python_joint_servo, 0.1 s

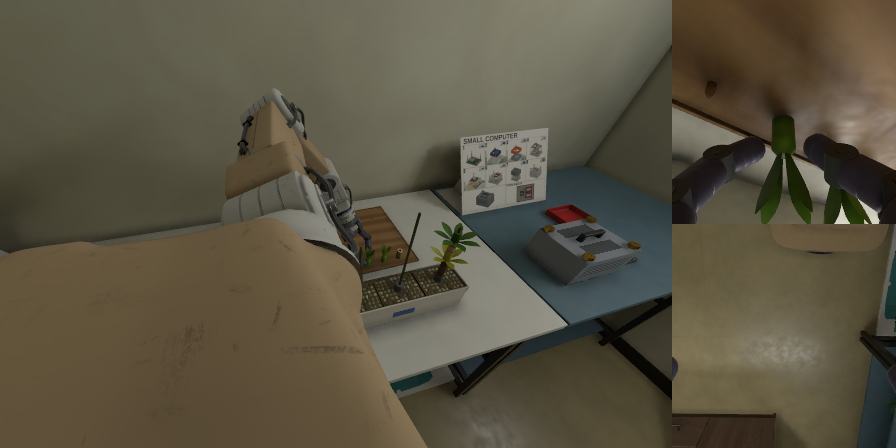R joints 126 22 -103 104 -84 32 80, 366 -181 307, 0 0 -100, 0 100 0, 126, tips 0 -74 146, 0 74 147. L joints 20 98 -76 88 -10 30 -39, 247 564 35, 37 -35 -86, 69 73 0, 23, tips 0 20 145, 0 -19 146. Torso joints 517. Base. Head 77 40. Camera 38 85 615, 17 74 -65, 97 -23 0
right.servo_j([2.204, 0.387, -1.793, 1.809, -1.458, 0.555, 1.390])
right.gripper.move(0.126)
right.move_thumb(0.000, -0.074, 0.146)
right.move_index(0.000, 0.074, 0.147)
left.servo_j([0.349, 1.704, -1.329, 1.537, -0.170, 0.521, -0.679])
left.gripper.move(0.023)
left.move_thumb(0.000, 0.020, 0.145)
left.move_index(0.000, -0.019, 0.146)
torso.move(0.517)
base.move(0.000, 0.000, 0.000)
head.move(1.342, 0.706)

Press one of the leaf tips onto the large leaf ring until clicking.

left.servo_j([0.346, 1.677, -1.324, 1.524, -0.174, 0.502, -0.684])
left.gripper.move(0.014)
left.move_thumb(0.000, 0.015, 0.143)
left.move_index(0.000, -0.010, 0.143)
head.move(1.340, 0.706)
